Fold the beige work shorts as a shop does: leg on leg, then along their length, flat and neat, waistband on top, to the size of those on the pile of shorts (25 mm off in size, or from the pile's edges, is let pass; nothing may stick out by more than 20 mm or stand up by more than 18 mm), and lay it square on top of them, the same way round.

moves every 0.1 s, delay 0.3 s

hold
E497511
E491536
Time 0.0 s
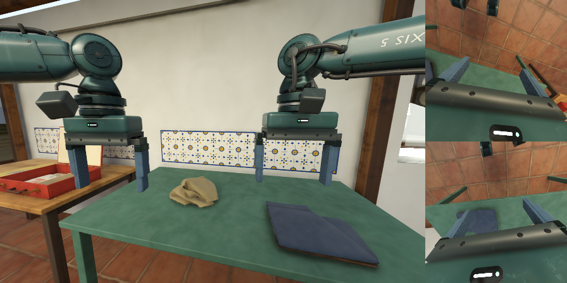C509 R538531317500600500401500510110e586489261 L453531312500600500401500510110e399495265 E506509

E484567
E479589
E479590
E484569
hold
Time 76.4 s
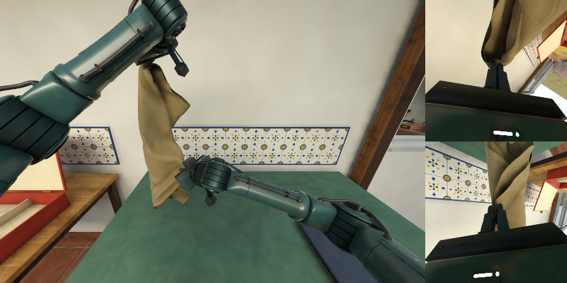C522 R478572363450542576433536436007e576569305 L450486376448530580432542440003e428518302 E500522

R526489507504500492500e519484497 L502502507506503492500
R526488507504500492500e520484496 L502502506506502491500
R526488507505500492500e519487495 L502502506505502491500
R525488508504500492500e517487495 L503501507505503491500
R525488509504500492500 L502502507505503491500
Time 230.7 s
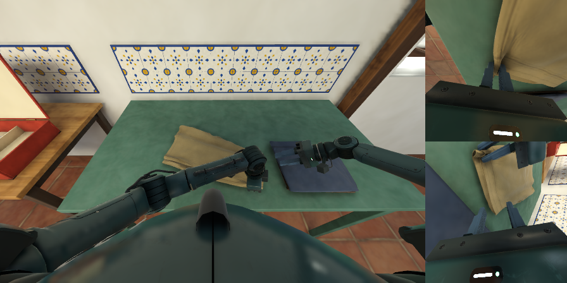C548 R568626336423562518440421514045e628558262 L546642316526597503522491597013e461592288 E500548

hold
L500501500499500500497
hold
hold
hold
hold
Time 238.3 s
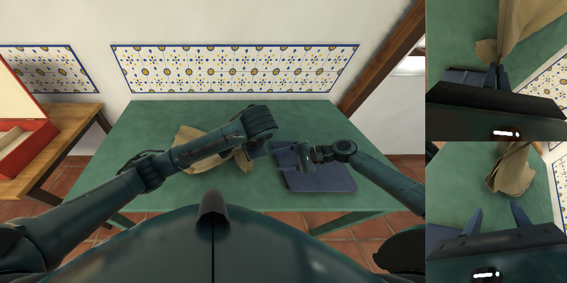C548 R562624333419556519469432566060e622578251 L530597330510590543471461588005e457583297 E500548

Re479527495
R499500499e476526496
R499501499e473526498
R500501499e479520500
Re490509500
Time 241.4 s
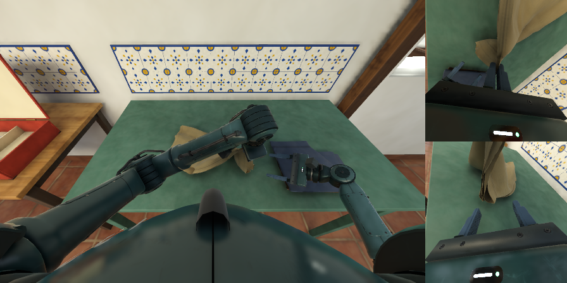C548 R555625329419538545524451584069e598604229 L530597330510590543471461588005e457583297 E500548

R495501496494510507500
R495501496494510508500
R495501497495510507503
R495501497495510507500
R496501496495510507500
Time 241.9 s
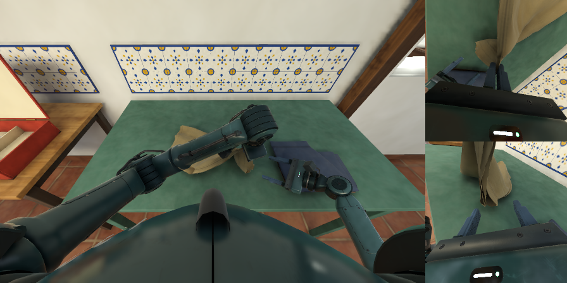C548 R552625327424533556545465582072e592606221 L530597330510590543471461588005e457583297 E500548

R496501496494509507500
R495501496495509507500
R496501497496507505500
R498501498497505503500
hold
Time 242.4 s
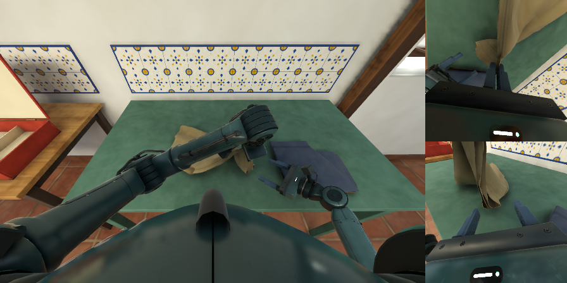C548 R549625325431529566563479575075e586606214 L530597330510590543471461588005e457583297 E500548

hold
hold
R497501501500500501505
R494502503500500501511
R490504506
R488505508
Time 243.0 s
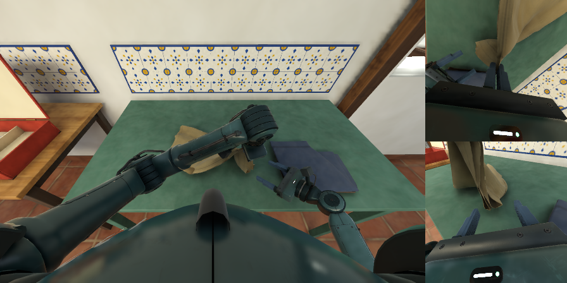C548 R549626325433529568566483573075e584607212 L530597330510590543471461588005e457583297 E500548

R487506509
R487505510
R487505511
R488505511
R489505511
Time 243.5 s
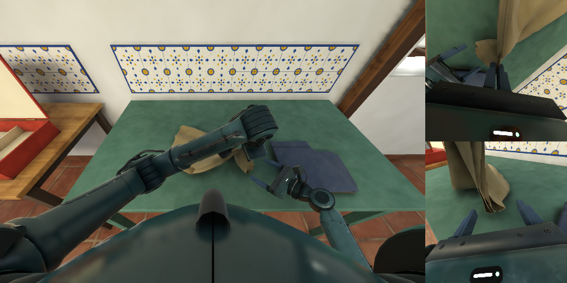C548 R543628329433529568567484573086e581609217 L530597330510590543471461588005e457583297 E500548

R489504511
R491504508
R495502505
R498502502
hold
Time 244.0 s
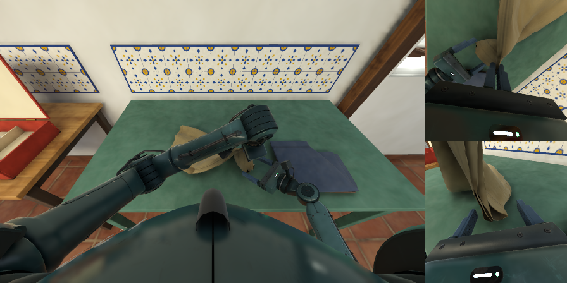C548 R537630334433529568566484573086e578611222 L530597330510590543471461588005e457583297 E500548

hold
hold
R500499500500500500491
R499500501500500500480
hold
R499501501500500500477
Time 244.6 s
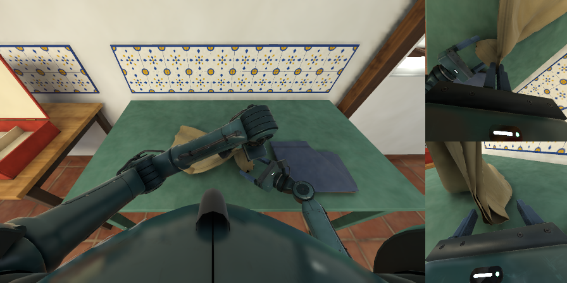C548 R536631335433529568567484573086e578612223 L530597330510590543471461588005e457583297 E500548

hold
R499500501500500500484
hold
hold
R500500500500500500490
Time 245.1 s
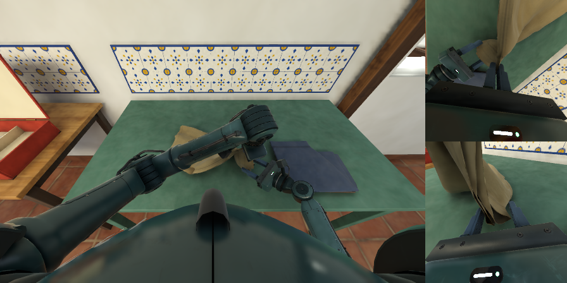C548 R535631336433529568567484573046e577612223 L530597330510590543471461588005e457583297 E500548

hold
R500500500500500500497
hold
R500500500500500500490
hold
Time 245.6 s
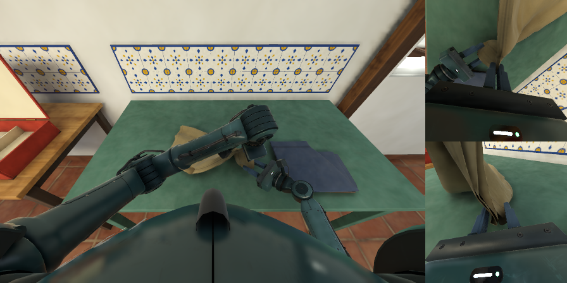C548 R535631336433529568567484573032e577612224 L530597330510590543471461588005e457583297 E500548

hold
hold
R500500500500500500490
hold
R500500500500500500497
hold
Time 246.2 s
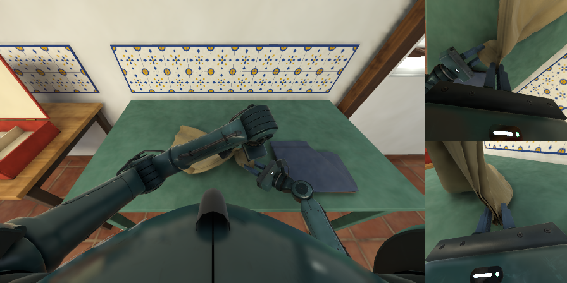C548 R535631336433529568567484573013e577612224 L530597330510590543471461588005e457583297 E500548

R500500500500500500495
R500500500500500500495
hold
hold
hold
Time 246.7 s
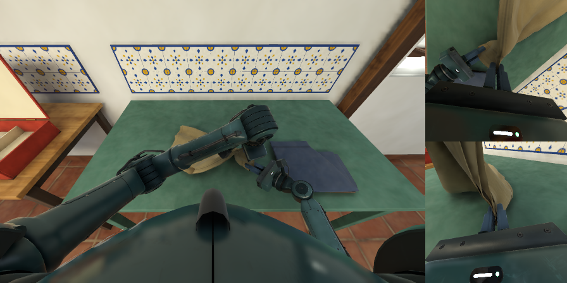C548 R535631336433529568567484573006e577612224 L530597330510590543471461588005e457583297 E500548

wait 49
R500499502501498498500 L500500499500499499500
R500498503502496496500 L500500499501498499500
R500497506503494494500 L500500498502497498500
R500496507504492492500 L500501497502496497500
R500494508505490491500 L499501497502495496500
R500494508505490491500 L499501497502494496500
R500495508505490491500 L500501497502494497500
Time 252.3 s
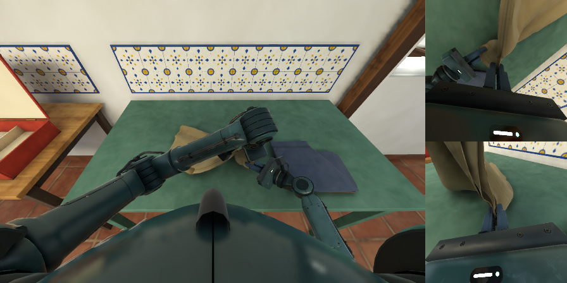C548 R535630338430532563558475577006e581611228 L530597329511589545466461585005e457584297 E500548

R500495508504490490500 L500501497502495497500
R500495508504490490500 L500501497502495497500
R500495509505490491500 L499501497502495496500
R501495508505490491500 L500501498502495496500
R501495508504490491500 L500501498503495496500
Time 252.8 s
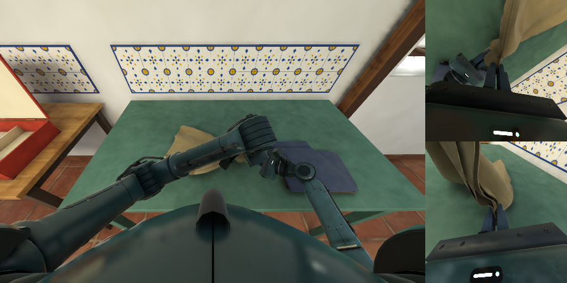C548 R535627342425540553538460583006e587609239 L529598328512586549456460580005e456587295 E500548

R501495507504490491500 L500501497503495497500
R500494507505490491500 L499501497502495497500
R500493506505490491500 L500501497502495496500
R500493505505490491500 L500502497502495496500
R500493505505490491500 L500502497502495496500
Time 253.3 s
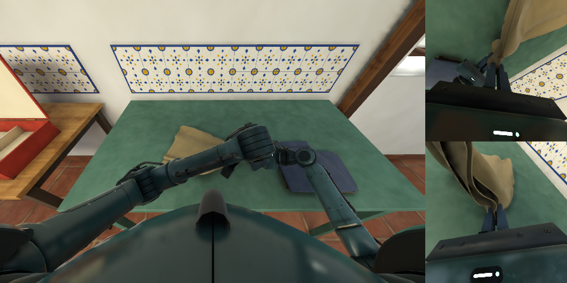C548 R536625346423548543515448584006e592606249 L529599327513583554446460574005e455590292 E500548

R500492505504490491500 L500501497502496496500
R500491505504491491500 L500501497502496496500
R500492504505491490500 L500502497502495496500
R500492504505490490500 L500502497502495496500
R500492505505490491500 L500501497502495496500
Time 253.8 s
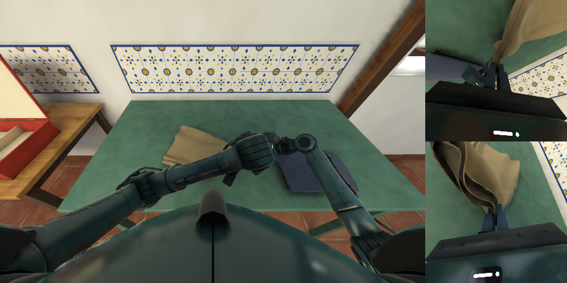C548 R536621349426558533488441580006e595602259 L529600325515579559436462567005e455592290 E500548

R500492505505490491500 L500501498502495496500
R500493504504490491500 L500501498502496496500
R500492504504490491500 L500502497502496496500
R500492504505490491500 L500502497502495496500
R500492503505491491500 L500502497502495496500
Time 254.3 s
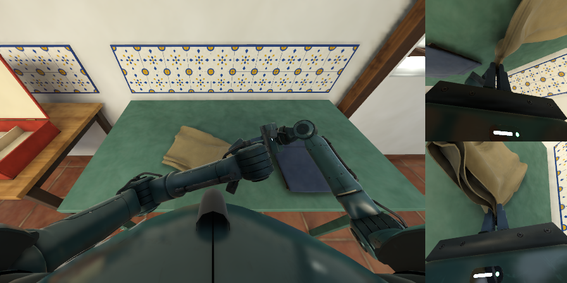C548 R536617351430567525466438571006e597597267 L529601324515576563429464561005e454595287 E500548

R501492502504491491500 L500501498501496495500
R500492501504490491500 L500501498501496495500
R500492501505490491500 L500502498501496496500
R500492501505490491500 L500502498501496496500
R500492501505490491500 L500502498501496496500e497502498
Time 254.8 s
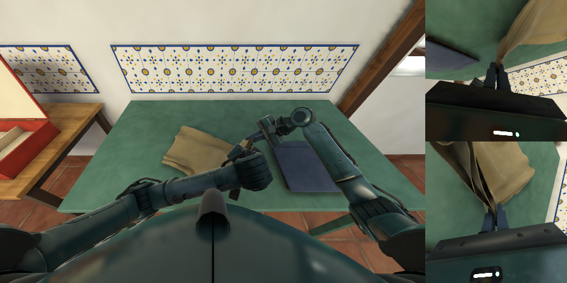C548 R537613353438576519444440558006e597592275 L529602323517573566422469554005e453597285 E500548

R499492501505490491500 L500501498501496496500
R500492501505490491500 L500501498501496496500
R500492501505490491500 L500502497501496495500
R500492502504491491500 L500502497501496495500
R500491502504491491500 L499502498501496496500
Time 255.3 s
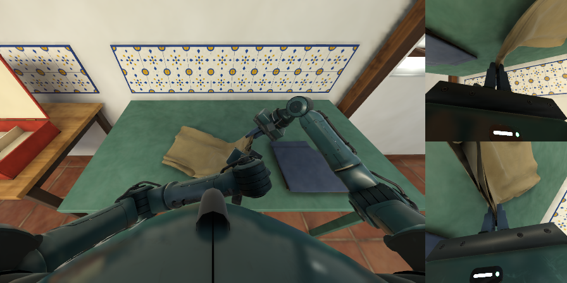C548 R537609353448584516426447540006e597587280 L529603322517570569416474547005e453599283 E500548

R501491502505491491500 L499502498501496496500
R501493502504492493500 L500502497500497497500
R501495502503495496500 L500502497500498498500
hold
R501498501501500499500
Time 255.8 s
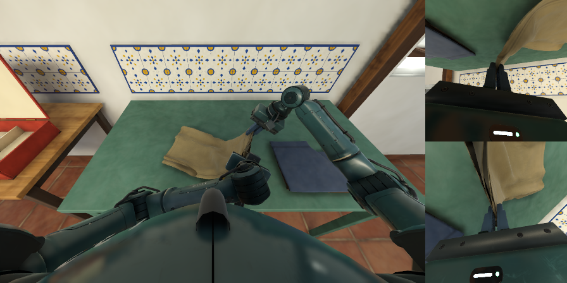C548 R537606353459590515413457523006e597582286 L529603322518567572411480541005e452601280 E500548

hold
R501499502
hold
hold
hold
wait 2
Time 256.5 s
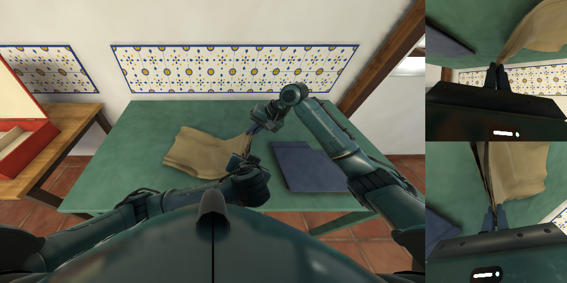C548 R537605354461591515412458521006e596582286 L529604322518566573411480540005e452601280 E500548

B500501500
B501502500
B501504500
B501504500
B501505500
B501506500
B502507500
B502507500
